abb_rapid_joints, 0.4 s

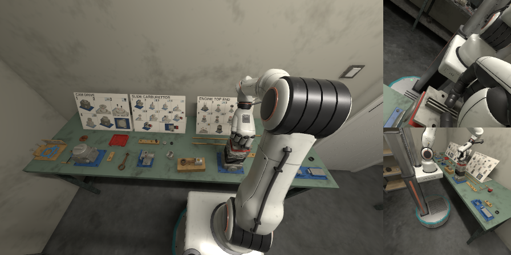R joints 8 18 104 -46 121 134, 422 -88 1048, -6 -1 -100, -100 4 6, 1, tips 24 50 154, 26 81 157, 9 64 88, -15 60 80, -31 59 72. Torso joints 571. Base. Head 3 49. Camera 19 160 1634, 65 3 -76, 5 -100 0
MoveAbsJ [8.0,17.9,104.2,-45.5,121.1,134.1], vmax, fine, tool0;
g_MoveTo 0.9;
Set_thumb [23.9,50.1,154.3];
Set_index [25.7,80.7,156.6];
Set_middle [9.0,64.0,88.5];
Set_ring [-14.6,60.2,79.8];
Set_little [-31.2,59.2,72.4];
Set_torso [570.9];
Set_base [0.0,0.0,0.0];
Set_head [3.0,49.4];

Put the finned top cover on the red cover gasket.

MoveAbsJ [8.0,18.2,104.6,-44.7,119.8,134.8], vmax, fine, tool0;
g_MoveTo 0.2;
Set_thumb [25.9,63.3,147.9];
Set_index [28.5,67.5,149.0];
Set_middle [9.1,63.4,88.8];
Set_ring [-14.2,59.9,80.1];
Set_little [-30.5,59.1,72.3];
Set_base [-0.1,-0.1,0.0];
